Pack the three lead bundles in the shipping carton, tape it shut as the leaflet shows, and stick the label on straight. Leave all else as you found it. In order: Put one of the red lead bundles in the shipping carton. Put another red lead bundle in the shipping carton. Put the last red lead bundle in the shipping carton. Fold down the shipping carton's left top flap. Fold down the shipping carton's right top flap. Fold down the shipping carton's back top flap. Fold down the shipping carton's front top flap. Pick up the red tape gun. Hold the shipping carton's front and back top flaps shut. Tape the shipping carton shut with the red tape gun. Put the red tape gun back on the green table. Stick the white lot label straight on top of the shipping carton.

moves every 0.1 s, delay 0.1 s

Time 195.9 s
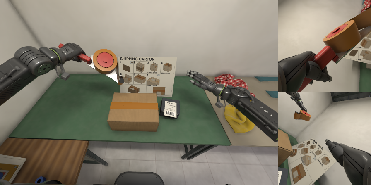C549 R582608361451572549450431552025t547587562i523621581m504629585r485622582l466605570e622584257 L435572368495578562436545438000t511478607i517471587m504475570r489466571l483476567e379565267

L518535467482519498500
L517537463483520497500
R500500499500501500500 L517538460484521495500i500508491
L516539457485522494500i501508491r500499496
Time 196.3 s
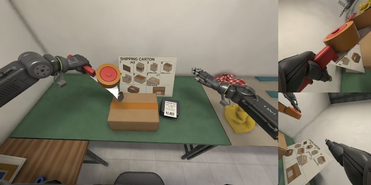C549 R585607362451571551451429551025t547587562i523621581m504629585r485622582l467605570e621584257 L441584357506589546424534445000t511477607i517471587m504475570r489466571l483476566e378565264

L515540455487523493500i501508490
L514540454488523492500
L513539454490522491500
L512537456491521491500
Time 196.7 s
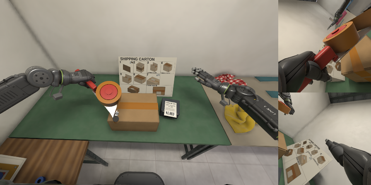C549 R585607362451571551451429551025t547587562i523621581m504629585r485622582l467605570e621584257 L446597343520593531414532460000t512478607i517471586m504475570r489466571l483476566e376565259

L510533461492519492500
L509528467493516493500
L506519477494511495500
hold
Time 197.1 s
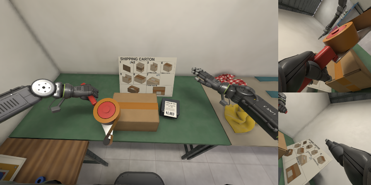C549 R585607363451571551451429551025t547587562i523621581m504629585r485622582l467605570e621584257 L450608331531593519410535476000t512478607i517471586m504475570r489466571l483476566e376567257

L501504494
L500501497
hold
hold
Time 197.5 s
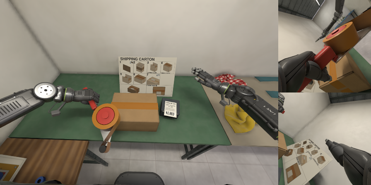C549 R585607362451571551451429551025t547587562i523621581m504629585r485622582l467605570e621584257 L450609329533593515409536478000t512478607i517471586m504475570r489466571l483476566e376568257

hold
hold
L500499498
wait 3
B502499498
B509494490
L500500499 B519487477
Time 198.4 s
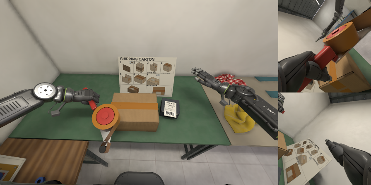C548 R585606363451571551451429551025t547587562i523621581m504629585r485622582l467605570e622584258 L450609329534593516409536478000t512478607i517471586m504475570r489466571l483476566e377568257

B531478463
L503500502498500500500 B540471452
B547465444
B551462439
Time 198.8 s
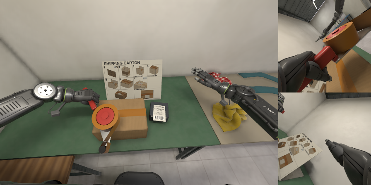C549 R585607362451571551451429551025t547587562i523621581m504629585r485622582l467605570e622584257 L450609329533593515409536478000t512478607i517471586m504475570r489466571l483476566e376567256

B552462437
B550463439
B545467445
L500499497 B538472454
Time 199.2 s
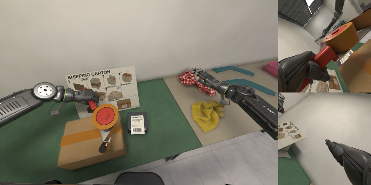C549 R585607362451571551451429551025t547587562i523621581m504629585r485622582l466605570e621584256 L450609328533593515409536478000t512478607i517471586m504475570r489466571l483476566e376567256

B529480465
B518488479
Li501508490
hold
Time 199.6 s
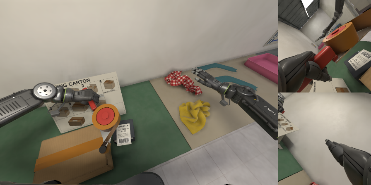C549 R584607362451571551452429551025t547587562i523621581m504629585r485622582l467605570e620584256 L450609328533593515409535478000t512477607i517471586m504475570r489466571l483476566e375567255

hold
Li502508490
hold
hold
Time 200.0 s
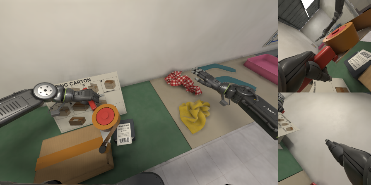C549 R585607363451571551451429551025t547587562i523621581m504629585r485622582l467605570e622584257 L450609329533593515409536478000t512477607i518471586m504475570r489466571l483476566e376567257

hold
hold
hold
hold
L514506506499501500500
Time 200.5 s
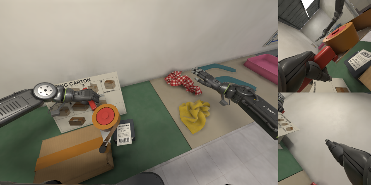C549 R585607363451571551451429551025t547587562i523621581m504629585r485622582l467605570e621584257 L450609329533593515409536478000t512478607i518471586m504475570r489466571l483476566e376567257

L528512514
L544520522499502501500
L553524527499502502500
L558527529499502503500
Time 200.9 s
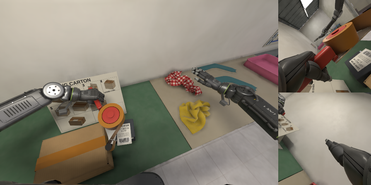C549 R585607363451571551451429551025t547587562i523621581m504629585r485622582l467605570e622584257 L459614333532594514409535479000t512478607i518471586m504475570r489466571l483476566e382577266

L560529529498502504500
L560531528497501505500
L560532528496501506500e551522549
L560534528495502507500
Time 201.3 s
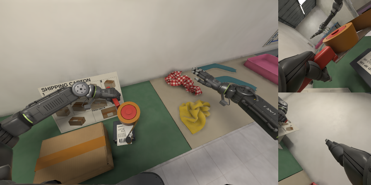C549 R585607362451571551451429551025t547587562i523621581m504629585r485622582l467605570e621584257 L475622341529595512407531481000t512478607i518471586m504475570r489466571l483476566e392585278

L560535527494502508500
L559537526494503510500
L556539524494503510500
L545542519495503509500
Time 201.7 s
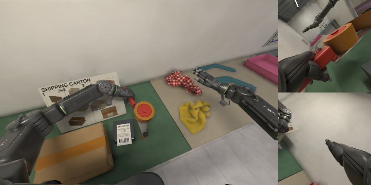C549 R585607362451571551451429551025t547587562i523621581m504629585r485622582l467605570e621584257 L495635351519598505403519482000t512477607i518471586m504475571r489466571l483476566e416592295

L532543513496502507500
L518542507
L508540502
L502536499
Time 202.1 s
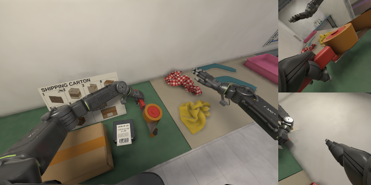C549 R585607362451571551451429551025t547587562i523621581m504629585r485622582l467605570e621584256 L505649356511599500402511484000t512477607i518471586m504475571r489466571l483476566e430595299

L500531498
L499525498
L500519498
L499515499
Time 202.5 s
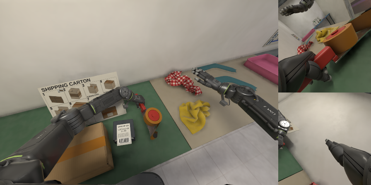C549 R585607362451571551451429551025t547587562i523621581m504629585r485622582l467605570e621584257 L506658356511599501402510484000t512477607i518471586m504475571r489466571l483476566e434598298

L499511499
L499507499
hold
hold
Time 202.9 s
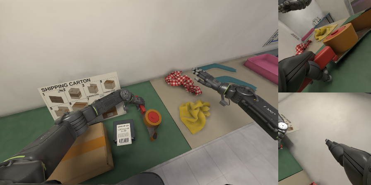C549 R585607362451571551451429551025t547587562i523621581m504629585r485622582l467605570e621584257 L506662356511599501402511484000t512477607i518471586m504475570r489466571l483476566e436600297

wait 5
L499499499
hold
hold
L499500499501500500500t499490498i501504495m501501497r500500498l502501497
Lt499500500i500501500m500501500r500499500l500501500
Lt500501500i500499500m500499500l500499500
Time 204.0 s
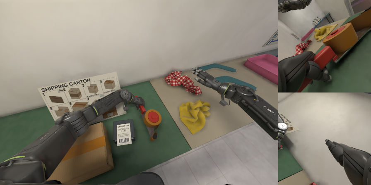C549 R585607362451571551451429551025t547587562i523621581m504629585r485622582l467605570e621584257 L506663356510599501402510484000t513477607i518470586m504475571r489466571l483476567e436600297

Lt499502500i500499500m500498500r500499500l499499500
L500500499t499501499i500498500m500498500r500498500l500499500
Lt498502499i499497503m500497503r500497502l500499500
Lt499505497i498480514m500481522r502487519l499483516
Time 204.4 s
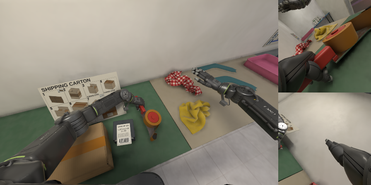C549 R585607362451571551451429551025t547587562i523621581m504629585r485622582l467605570e621584257 L506663356510599501402510484000t513479607i518469587m504474572r489465573l481475568e436600297

Lt500509497i499462517m500462530r502468527l496466523
Lt500511498i500452512m500462525r501460524l491448517
Lt500513499i500465504m499471511r498464510l493457504
Lt500511500i501483501m499478504r498481502l499479498
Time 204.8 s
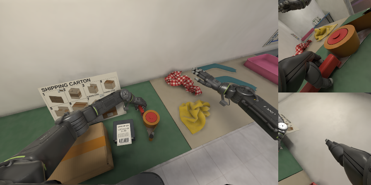C549 R585607362451571551451429551025t547587562i523621581m504629585r485622582l467605570e621584257 L506662356511599501402511484046t512489604i517425605m504437603r492429602l474432593e436600297

Li501495500r498491500l504499500
Li501501500m500493500r499498500l503502501
Lt500501500i500503500m500500499
Li500500499m500503500r500502500
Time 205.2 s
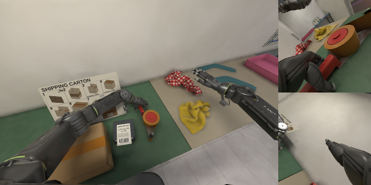C549 R585607362451571551451429551025t547587562i523621581m504629585r485622582l467605570e621584257 L506663356511599501402511484067t512498604i518417606m503420605r489416602l476422591e436600297

Li500500498r500503500
Li500499498r500504500
Li500503498r500505500
Li500503499
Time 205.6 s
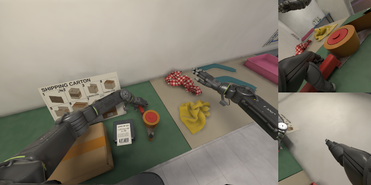C549 R585607362451571551451429551025t547587562i523621581m504629585r485622582l467605570e621584257 L506663356511599501402511484064t512498604i517420605m503423605r489420602l477422591e436600297

Li500503500
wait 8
L499498499
L499493499
L499486499e491492505
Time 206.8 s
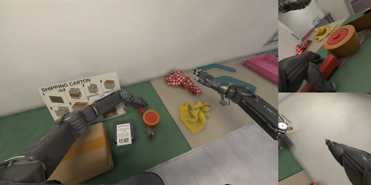C549 R585607362451571551451429551025t547587562i523621581m504629585r485622582l467605570e621584257 L506662356511599501402511484062t512498604i517424605m503423605r489423602l477422591e436600297

L500477499
L500469499
L499460500
L494455497501497498500
